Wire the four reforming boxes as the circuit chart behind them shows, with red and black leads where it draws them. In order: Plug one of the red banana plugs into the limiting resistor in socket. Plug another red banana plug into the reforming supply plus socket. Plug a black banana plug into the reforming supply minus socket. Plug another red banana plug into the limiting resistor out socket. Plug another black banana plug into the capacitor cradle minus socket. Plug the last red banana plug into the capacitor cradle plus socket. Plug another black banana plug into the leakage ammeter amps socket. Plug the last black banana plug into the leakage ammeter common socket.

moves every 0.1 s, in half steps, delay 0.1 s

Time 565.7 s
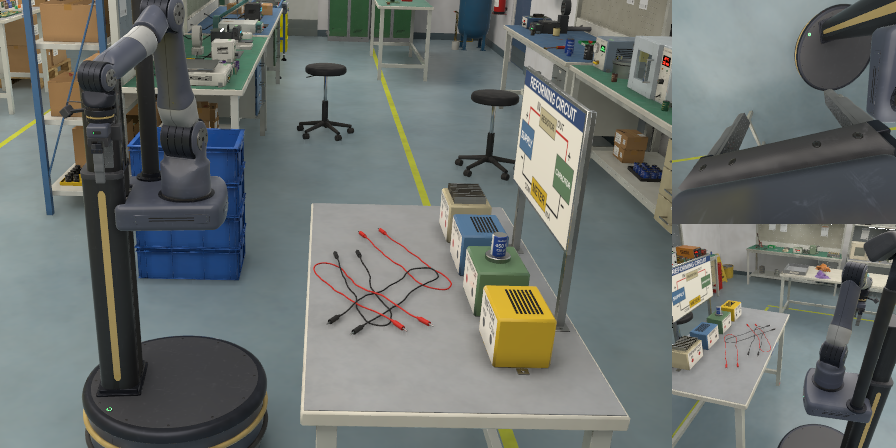C522 R365649692500600501490499600110e389562768

hold
B501497500
B502490499
R502500499 B505480497
B507470496
B509461495
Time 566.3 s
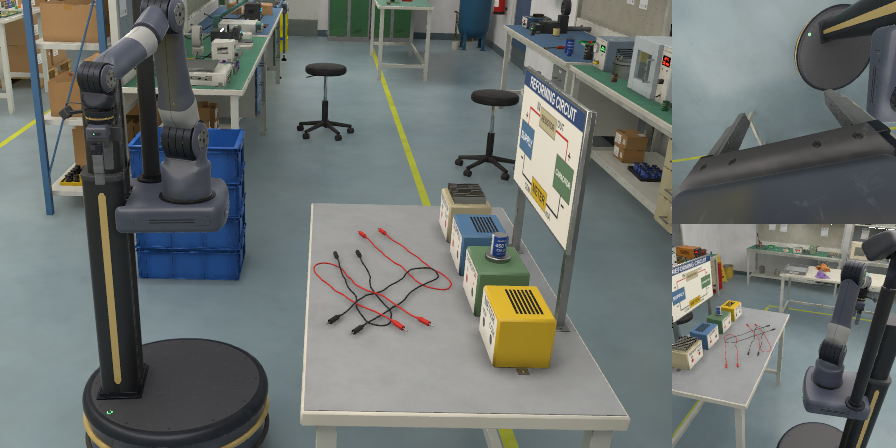C522 R367649684500600500491500600110e391562760

B510454494
B512448493
B514441492
B515437491
B514437491
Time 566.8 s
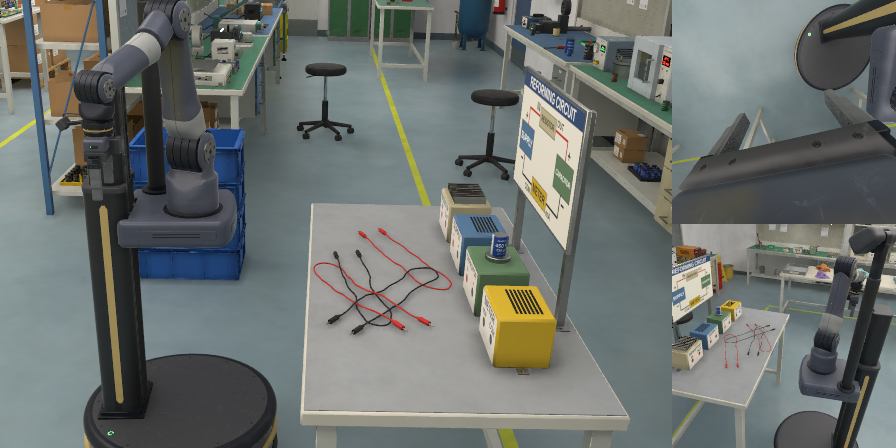C522 R373649658500600501493499600110e398562737

B514437491
B515436492
R502500499 B514439492
B513442492
B512449493
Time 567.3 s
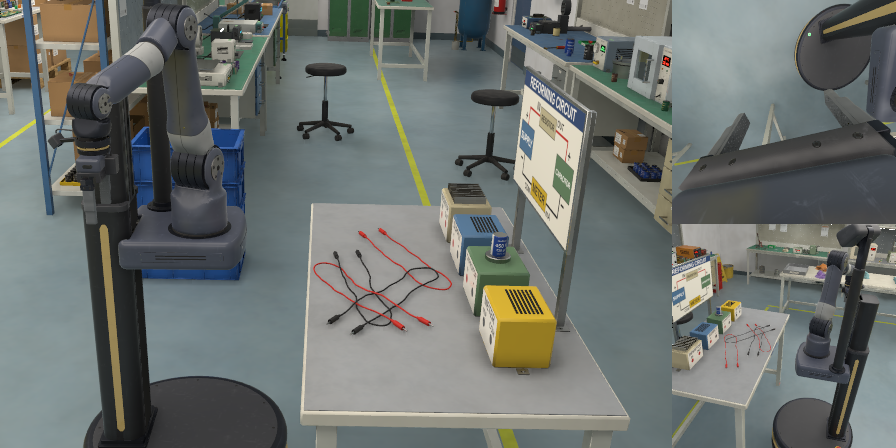C522 R380649624500600501497499600110e408562702

B511455494
B509463495
B506472496
B504481497
B502491499
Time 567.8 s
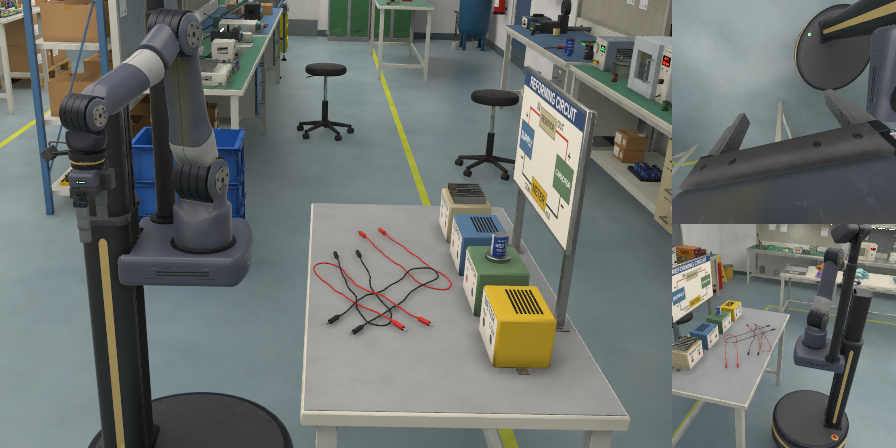C522 R384649604500600501499499600110e414562679

hold
hold
hold
hold
R520500495500502500460
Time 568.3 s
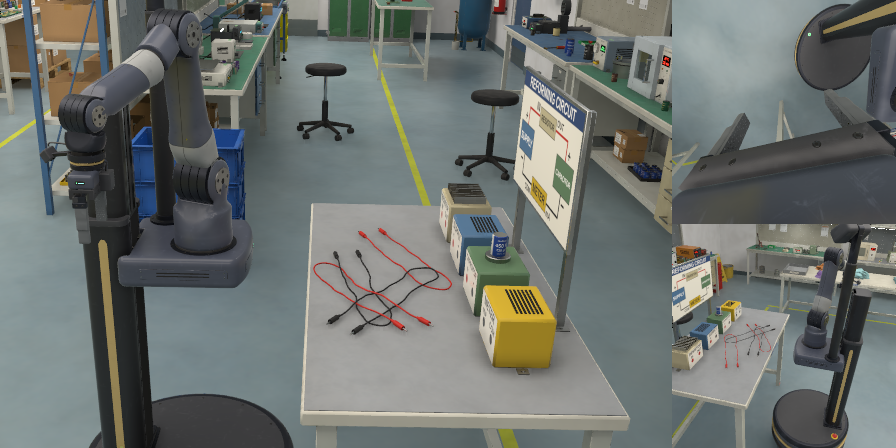C522 R384649603500600501499499600110e414562677

R543500489
R566498483499504498500
R580498480499506496500
R593500480501506496500
R600500482501506496500
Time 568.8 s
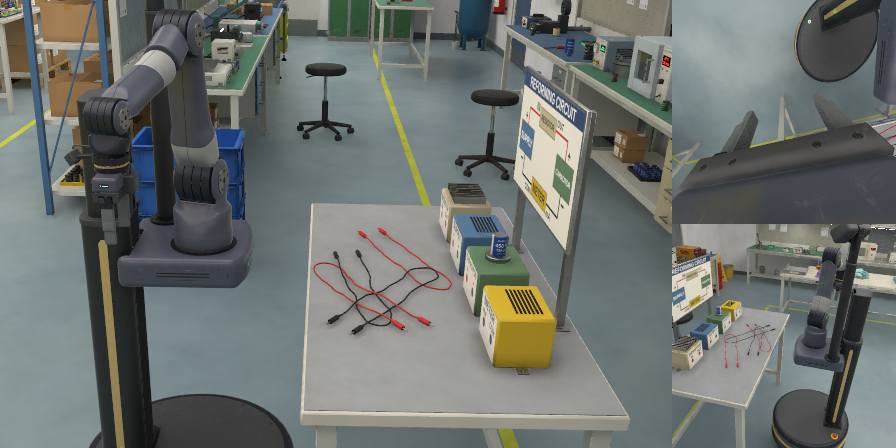C522 R402649599502600501503499600074e418562676

R603500485499508496500
R602500489499508496500
R604500495499506496500
R602500500499506496500
R602500506501506496500
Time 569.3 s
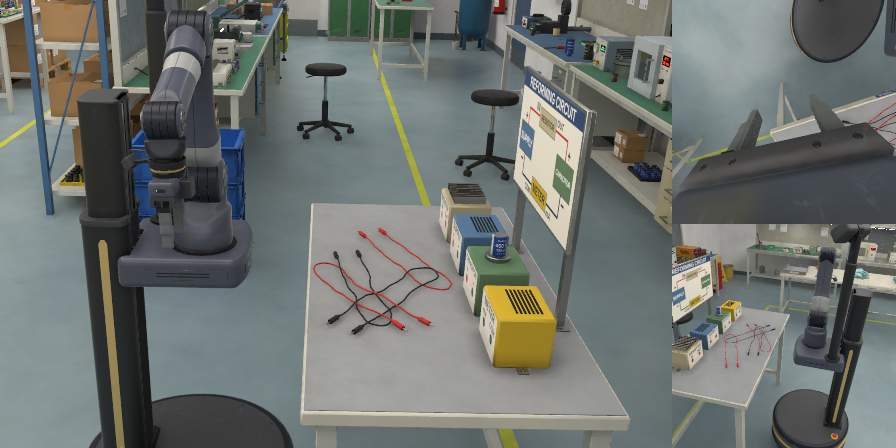C522 R428650596504600500509500600070e423562676

R601502511501506496500
R602502517499508496500
R600502524499508496500
R598502531500506494500
R596504538500506494500
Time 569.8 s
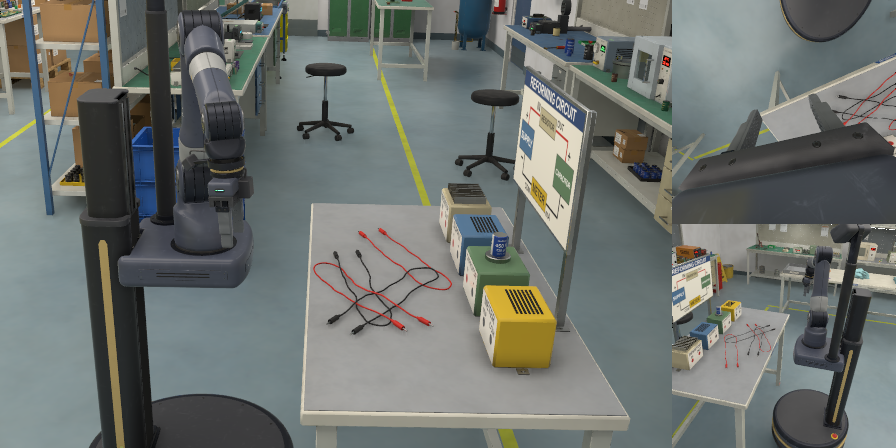C522 R456650600507600499516500599070e428562677

R592504544499508496500
R591502548499508496500
R586502552501506496500
R586504557501506496500
R582506558499506496500
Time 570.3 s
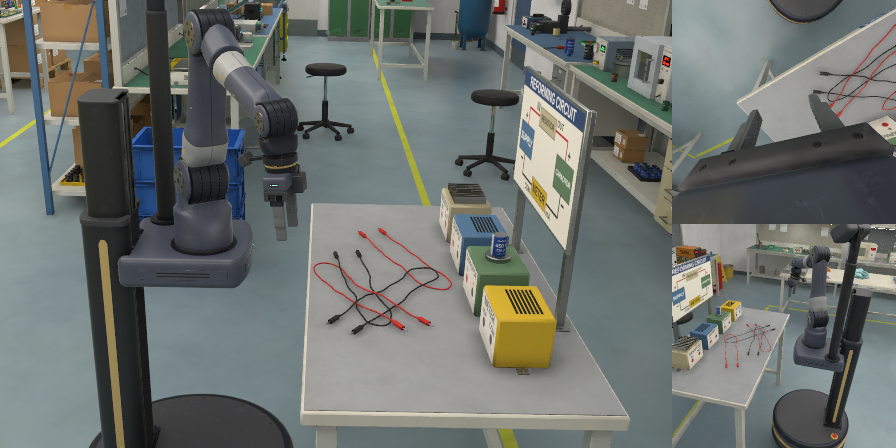C522 R481651613510599498523500597070e433561680

R580506559499506496500
R574504559501506496500
R566504553501506496500
R551504543501506497500
R539502531501504497500
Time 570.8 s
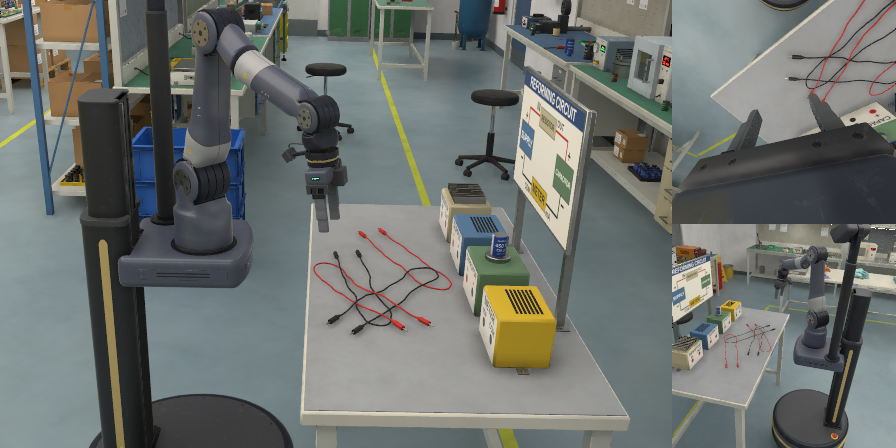C522 R503653629512599496529500596070e437562684

R521500516
hold
hold
hold
hold
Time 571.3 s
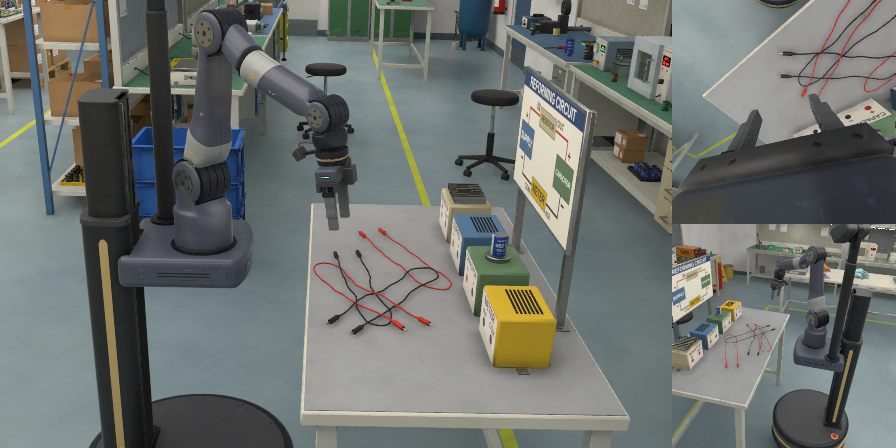C522 R505653631513599496530500595070e438562684

R503504516499492498460
R508508535499484498500
R515512554499478498500
R519516565499472498500
R520520576499466496500
R522520579501464496500
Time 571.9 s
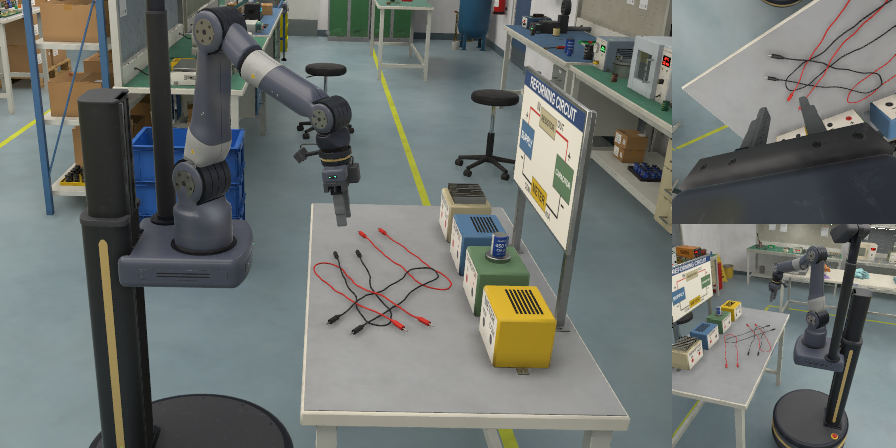C522 R508656642515599498514500599040e437561687

R521522584501464496500
R521522584501464496500
R521520584501462496500
R522520579503464497500
R521520582503464497500
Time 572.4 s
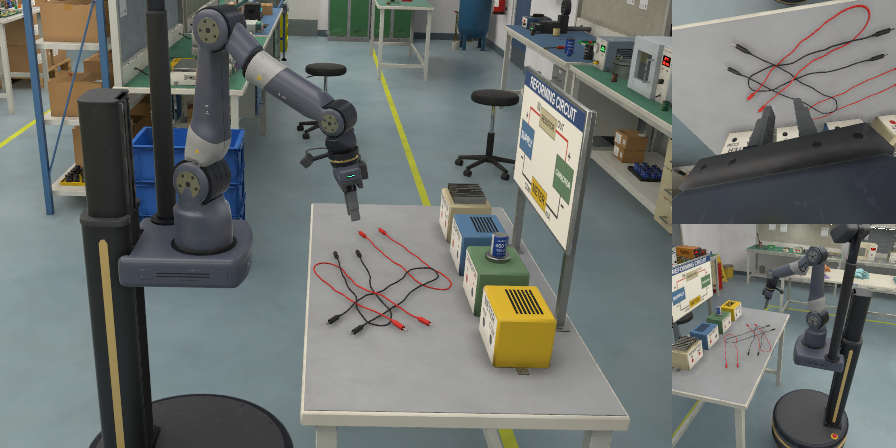C522 R515662665519598503479501598030e437561691

R521522582502464495500
R521522582502464495500
R521522582503464497500
R521520582503464497500
R521520582503464497500
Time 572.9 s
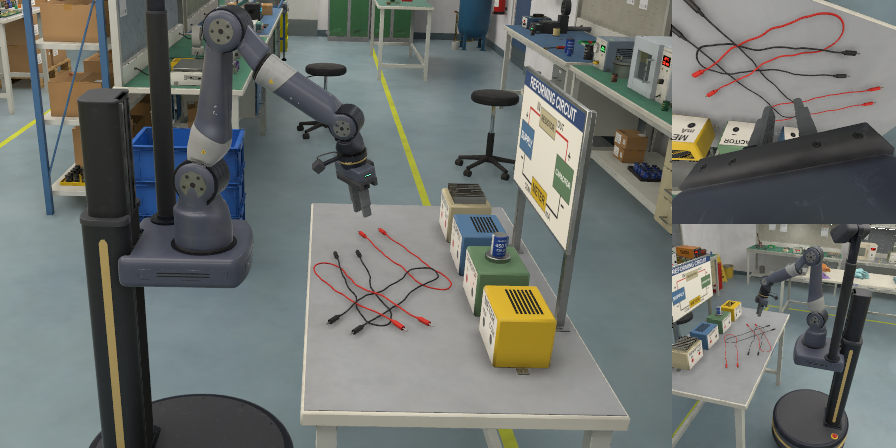C522 R521668688519597512447500585030e441561694

R521520582503464497500
R521520582503464497500
R519520583505462496500
R519522583506462498500
R520522580504464499500
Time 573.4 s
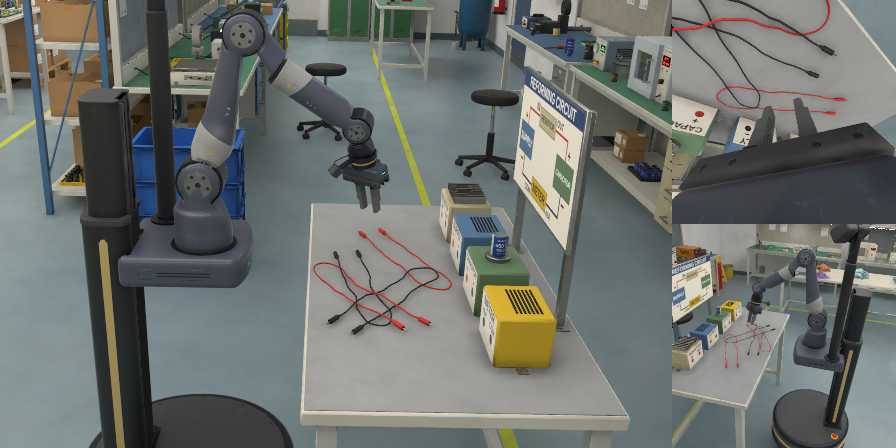C522 R526674711516597521421500561030e451564698

R520520580503464497500
R517518579506464498500
R517520579506464498500
R519520578504464499500
R518520581504464499500
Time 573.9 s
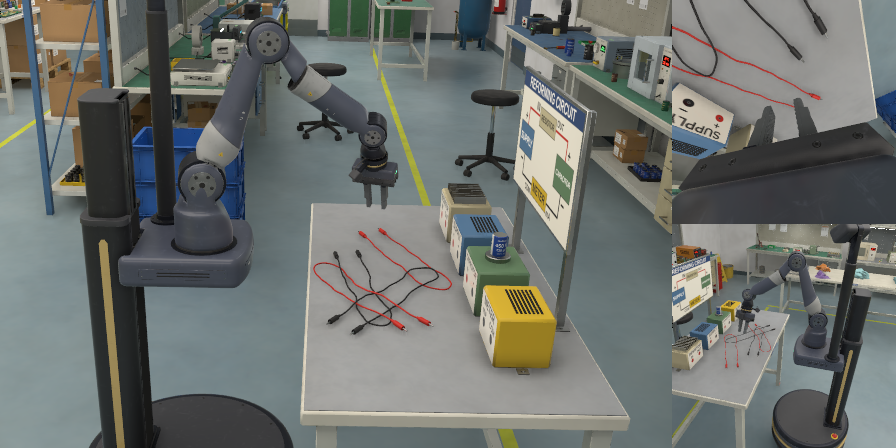C522 R533681735508595529404500527030e465571707

R517522579506464498500
R517526577506464500500
R518530574504464501500
R517532572504464501500
R516538569504464501500
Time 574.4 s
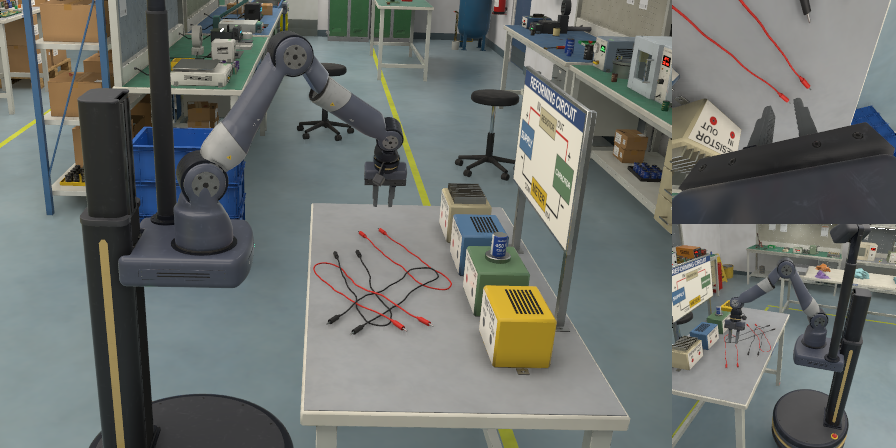C522 R537687755498594533400500495030e475579715

R516544562504464499500
R512544553504468499500
R508540540504476501500
R506530528504482501500
R503520516502488499500
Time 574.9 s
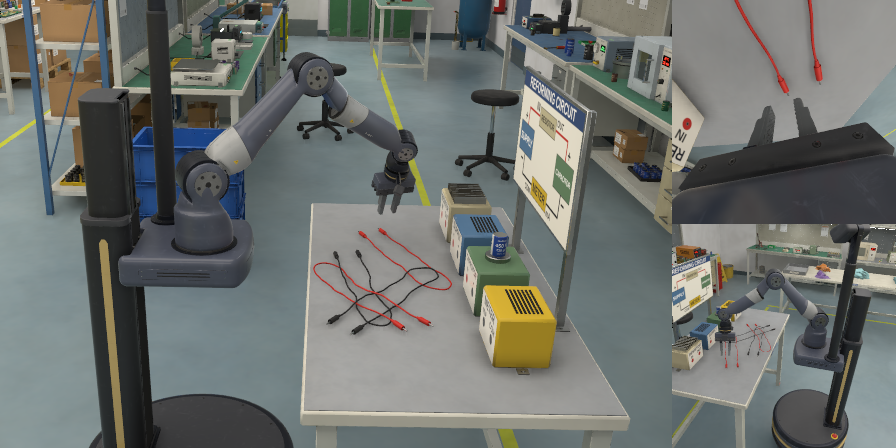C522 R541699771487593534406500465030e487592725

R500508506502494499500
hold
hold
hold
hold
hold
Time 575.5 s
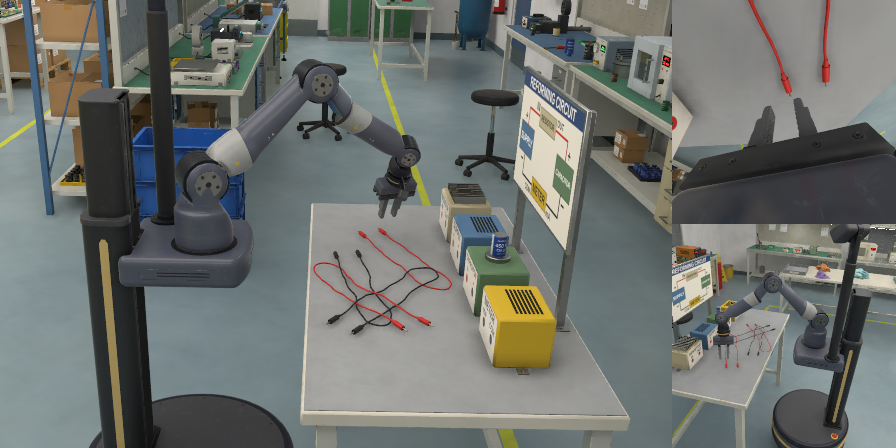C522 R542702774485593534409500459030e489596727

R497496499
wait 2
R499498496
hold
R497500497
R495512498
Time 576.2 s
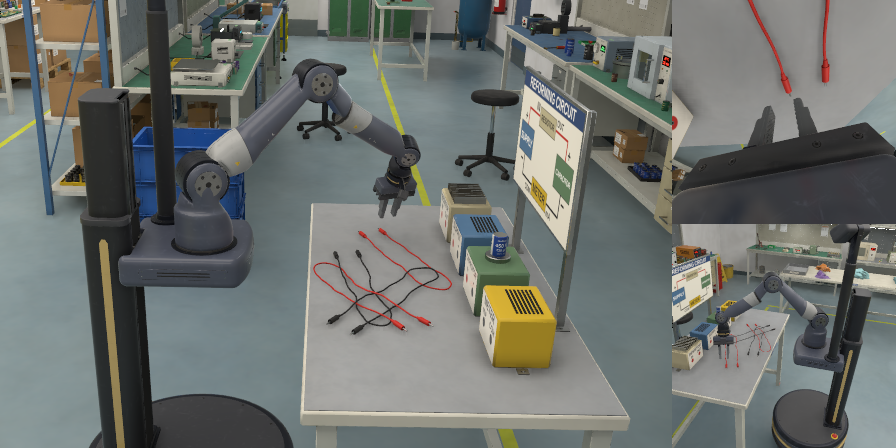C522 R542702773485593534409500460030e489595727

R490528497
R488542496500498500500
R488550496
R494540496
R497526497
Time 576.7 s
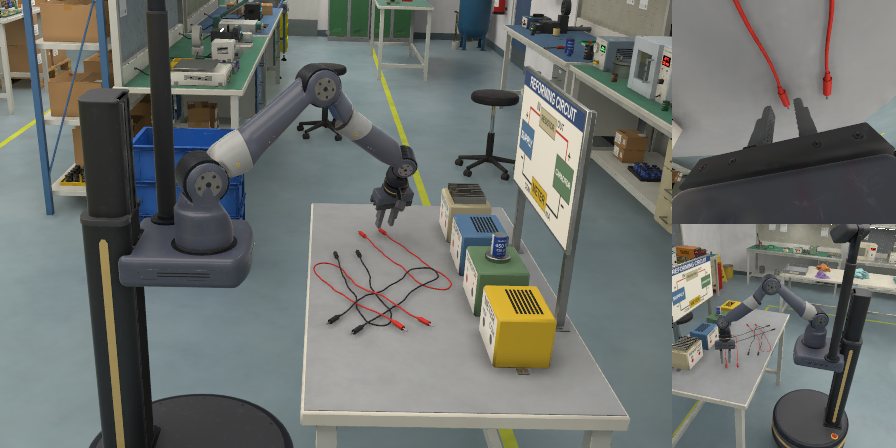C522 R540711773484593534409500459030e491599728

R497514499
R497508499
hold
hold
R499500498500500500470
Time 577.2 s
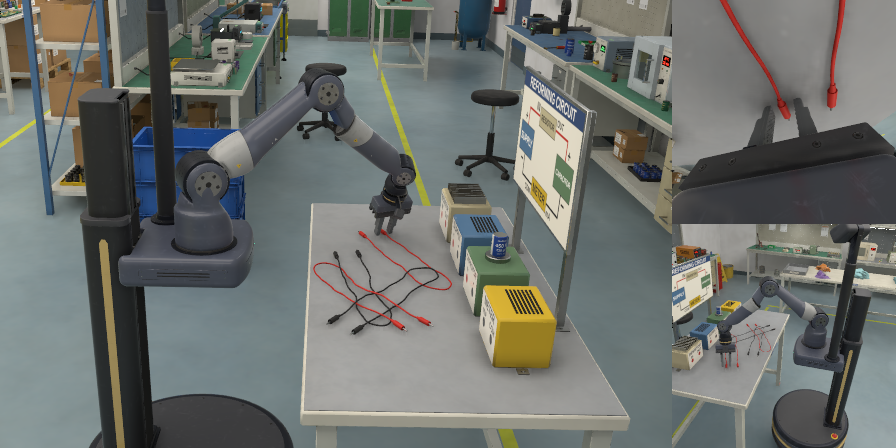C522 R540715773484593534409500459030e493602729

hold
hold
hold
hold
hold
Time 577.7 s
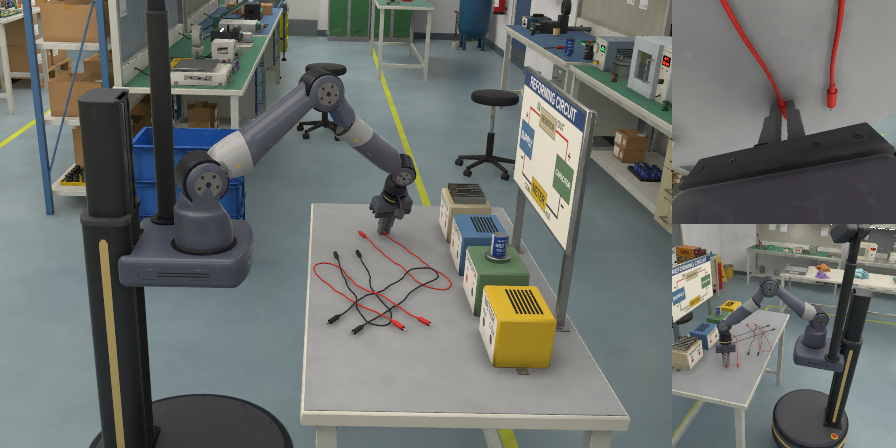C522 R540715773484593534409500459011e493602729

hold
hold
R502486499
R505470502
R505464502499508498500
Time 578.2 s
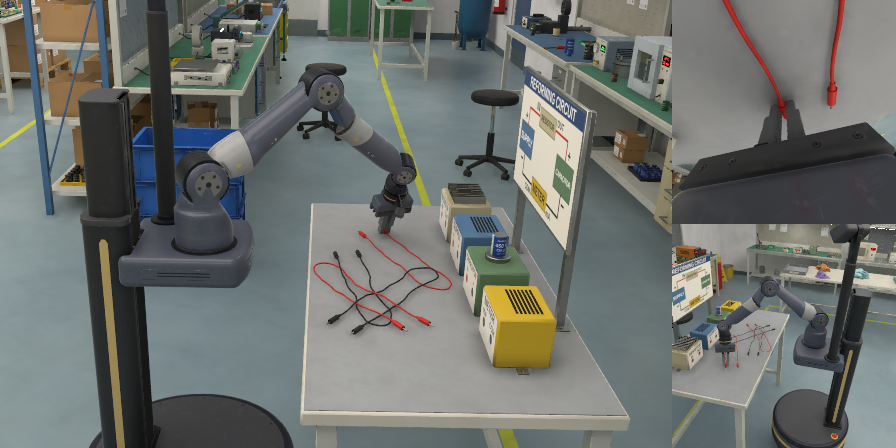C522 R540713773484593534409500459011e492601728

R506468504500520500500
R508472504500528500500
R508474504502532499500
R508474506502536499500
R510476505500538500500
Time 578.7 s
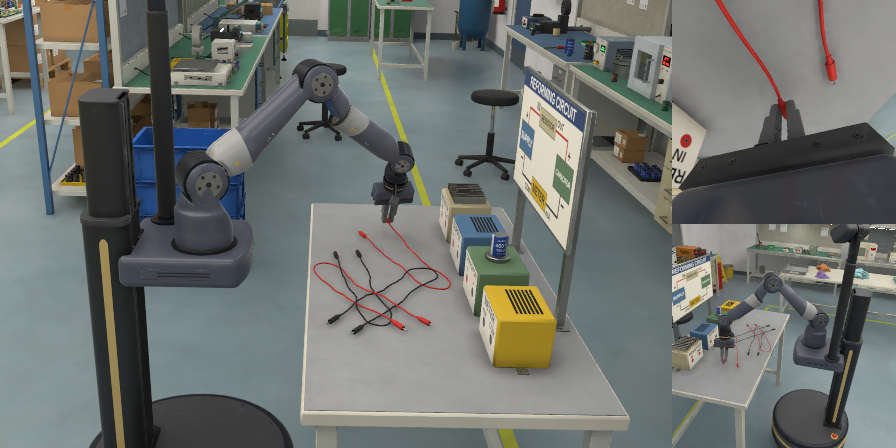C522 R543706774493593537402500481011e489596727

R512478504500536500500
R513478506500536500500
R515480507500536500500
R516482509502536499500
R519486510502536499500
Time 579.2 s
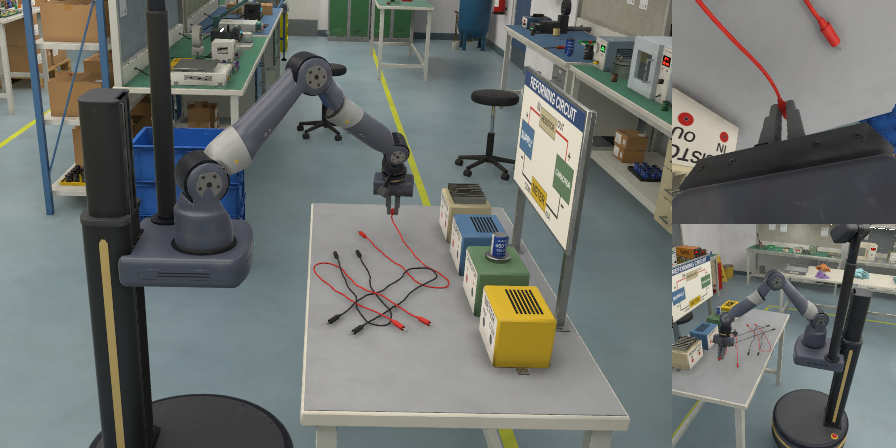C522 R547701777506593537401500516011e485591727

R519488510500534500500
R519492510500534500500
R519496510502536499500
R519500512502536499500
R521502512500536500500
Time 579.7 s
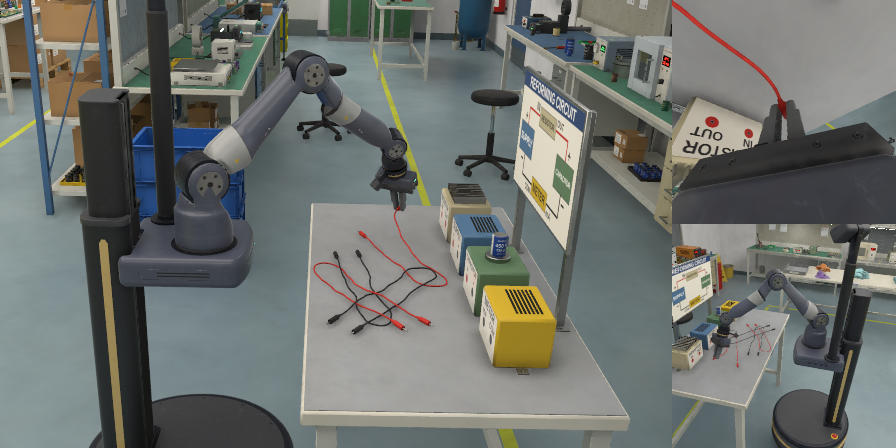C522 R552699780518592534412500548011e483591730

R520502510500536500500
R520502508500536500500
R520504510501536497500
R520504508501536497500
R519504506500536500500
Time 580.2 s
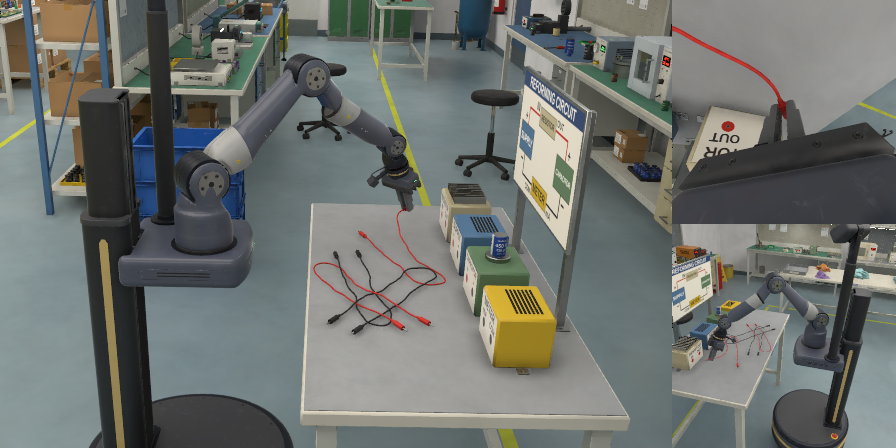C522 R559700783530592524436500577011e484594735

R521504505500536500500
R521506505500536500500
R521506505502536499500
R520506503502536499500
R518506502500536500500
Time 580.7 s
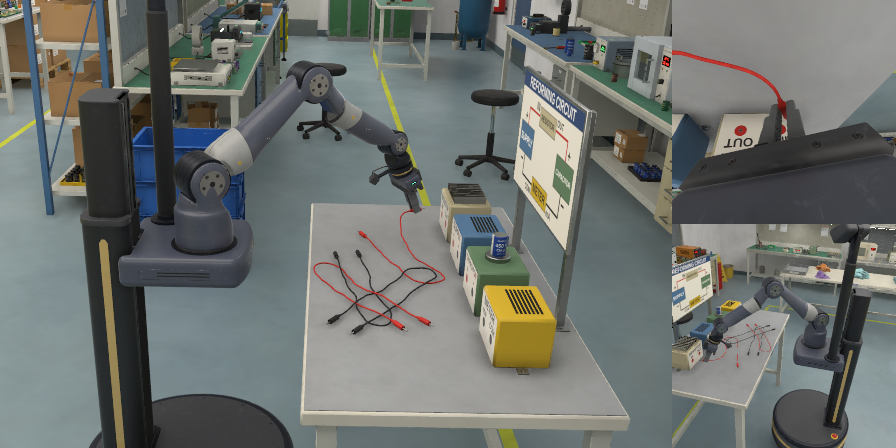C522 R565702785536592514463500593011e485599739

R520506502500536500500
R520506502502536499500
R515506501502530499500
R511506500500524500500
R508502499499516498500
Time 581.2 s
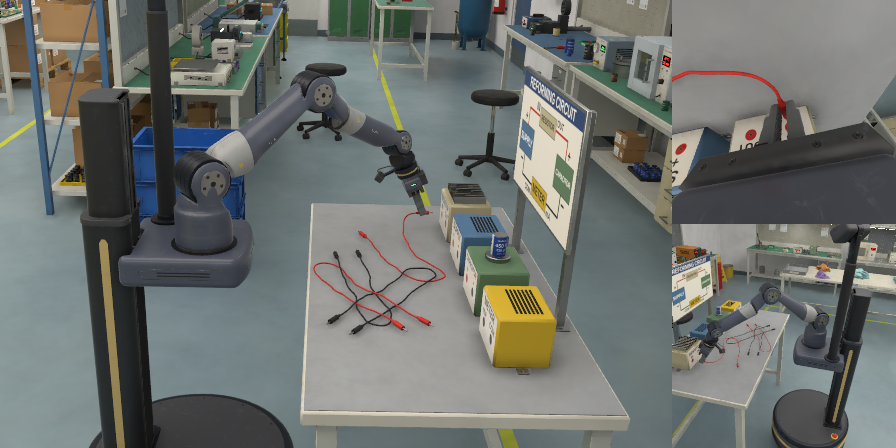C522 R570705786538592503493500600011e487606743

R506500500500510500500
R502498499500506500500
hold
hold
hold
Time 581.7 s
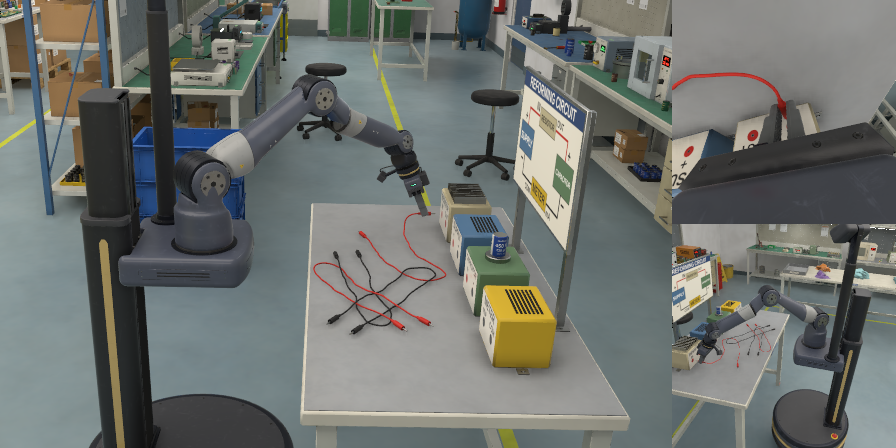C522 R571705786539592499501500600011e488608744

R510500499500498500500
R523500498500496500500
R523500498
R515498499
R510498499
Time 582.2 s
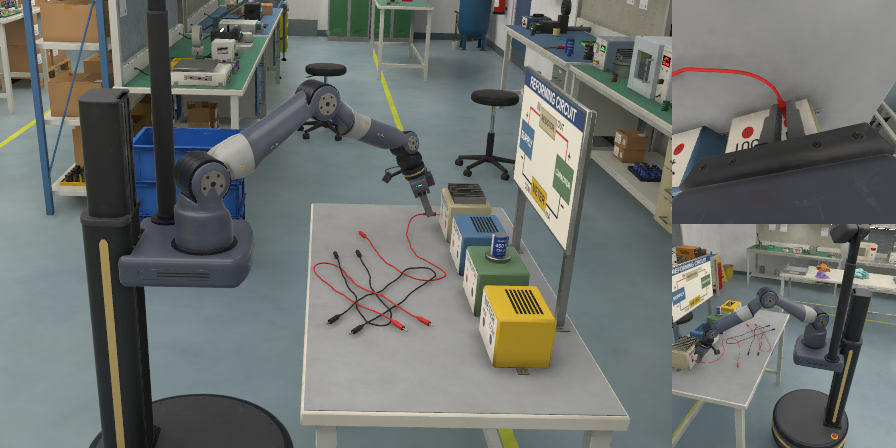C522 R576706786538592500499500600011e490612744

R508496499
R508496499
R508496497
R506498498
hold
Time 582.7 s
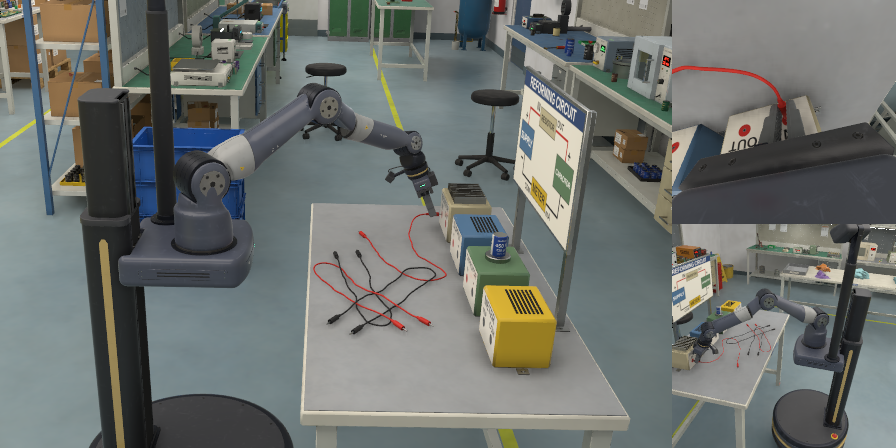C522 R577706786538593500499500600011e491614744

hold
hold
R508498499
R516498498
R520498497
R523498498
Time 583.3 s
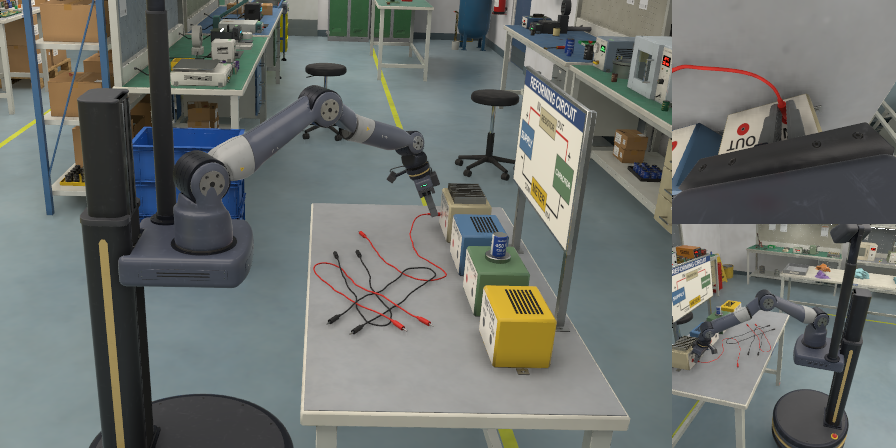C522 R579706786537593500499501600011e492616744

R525498500
R521498499
hold
hold
R512498498
R504498499
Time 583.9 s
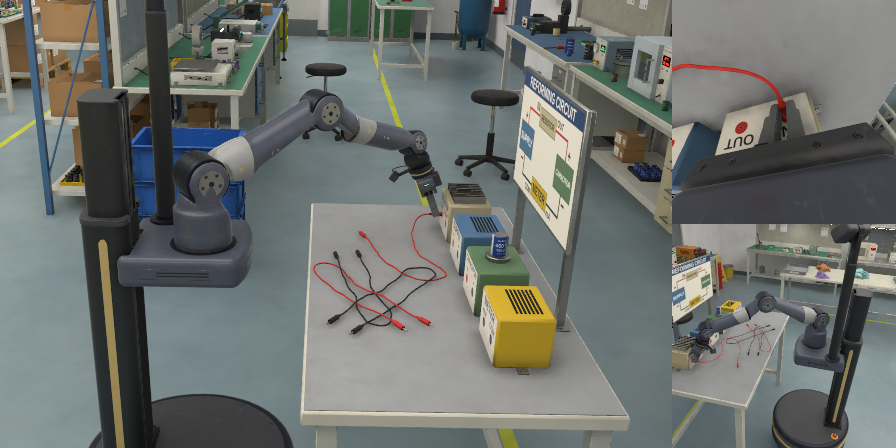C522 R580706786536593499499501600011e493618745

R499498498
R497498497
hold
hold
R497496497500500500520
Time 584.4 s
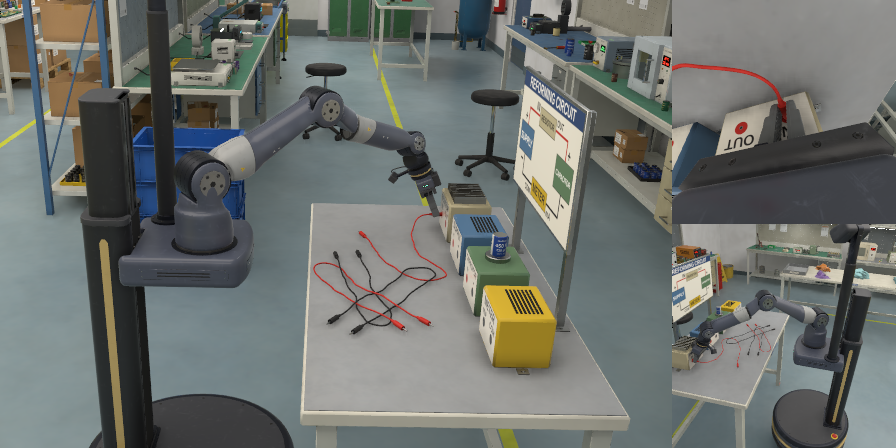C522 R580706786538592500499500600011e492616744

hold
hold
hold
hold
hold
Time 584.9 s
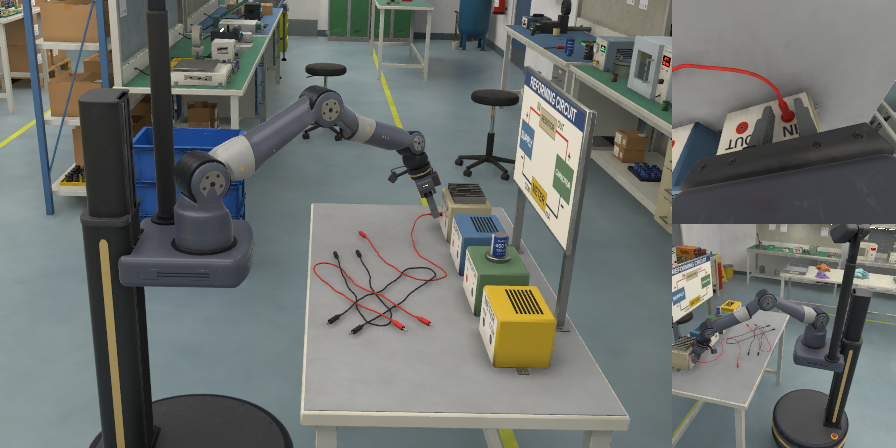C522 R579706786538592500499500600031e492615744

R489480498
R478464497
R473462497500488500500
R473468495500474500500
R472472493500468500500
